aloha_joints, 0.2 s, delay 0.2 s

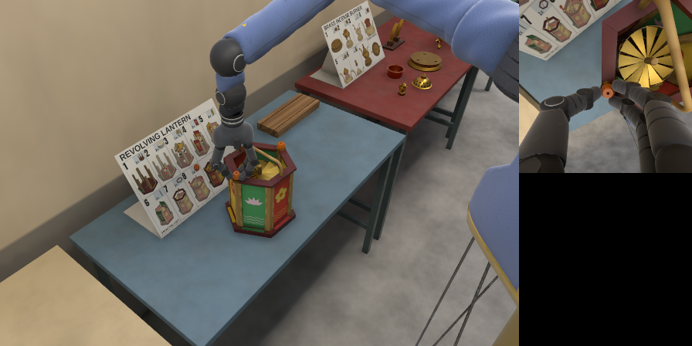R joints 105 70 -122 109 -72 -2 -61, 633 -539 246, 0 -1 -100, -99 -15 0, 14, tips 0 -18 176, 15 20 178, -15 16 178. Torso joints 839. Base. Camera 665 435 1078, -8 -75 -65, -99 11 0
[1.841, 1.221, -2.133, 1.910, -1.256, -0.027, -1.060, 0.09, 0.000, -0.018, 0.176, 0.015, 0.020, 0.178, -0.015, 0.016, 0.178, 0.839, 0.000, 0.000, 0.000]

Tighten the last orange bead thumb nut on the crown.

[1.823, 1.228, -2.099, 1.905, -1.275, -0.025, -0.285, 0.00, 0.000, -0.012, 0.174, 0.015, 0.015, 0.177, -0.015, 0.012, 0.176, 0.834, 0.000, 0.000, 0.000]
